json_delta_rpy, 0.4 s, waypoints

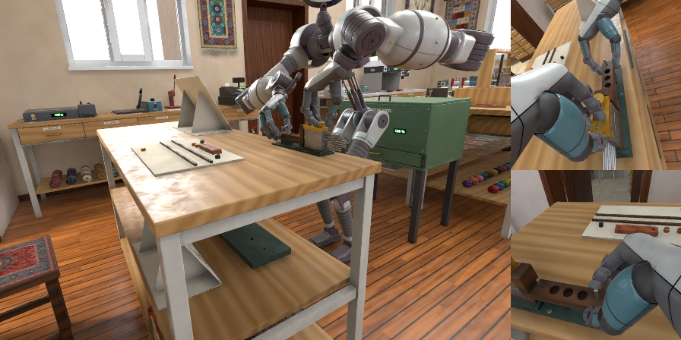R 595 372 863, -7 57 -82, 99 11 -1, 26, tips 21 35 153, 30 80 154, 6 81 154. L 571 575 923, -3 -1 -100, -44 90 0, 14, tips 21 -41 153, 34 -77 155, 8 -74 153. Camera 1108 1272 1034, -39 -88 -29, -91 42 -4

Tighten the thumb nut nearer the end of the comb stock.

{"right": {"position": {"x": -0.3, "y": 0.2, "z": 0.2}, "rotation": {"roll": 0.0, "pitch": 0.0, "yaw": 0.2}, "grip": 0.09, "thumb": {"thumb_x": 3.4, "thumb_y": 32.5, "thumb_z": -11.2}, "index": {"index_x": -1.2, "index_y": -21.5, "index_z": -7.0}, "middle": {"middle_x": 0.4, "middle_y": -11.1, "middle_z": -4.0}}, "left": {"position": {"x": -0.3, "y": -0.6, "z": 1.1}, "rotation": {"roll": 0.0, "pitch": 0.0, "yaw": -4.7}, "grip": 0.00, "thumb": {"thumb_x": -1.5, "thumb_y": -19.9, "thumb_z": -6.8}, "index": {"index_x": -2.2, "index_y": 12.3, "index_z": -3.9}, "middle": {"middle_x": -0.1, "middle_y": 5.7, "middle_z": -2.1}}}
